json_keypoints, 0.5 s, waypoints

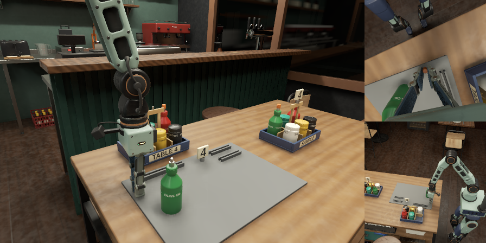R 391 -13 31, 0 0 -100, 14 99 0, 14. Base. Camera 181 -465 416, 57 73 -37, 79 -61 2
{"arm": {"points": [391.2, -13.1, 150.5, 388.7, -29.7, 30.5, 393.5, 3.7, 30.5]}, "base": [0.0, 0.0, 0.000]}

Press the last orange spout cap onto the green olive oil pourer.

{"arm": {"points": [395.4, -22.7, 193.3, 393.9, -32.4, 73.3, 396.8, -12.6, 73.3]}, "base": [0.1, 0.0, 0.000]}
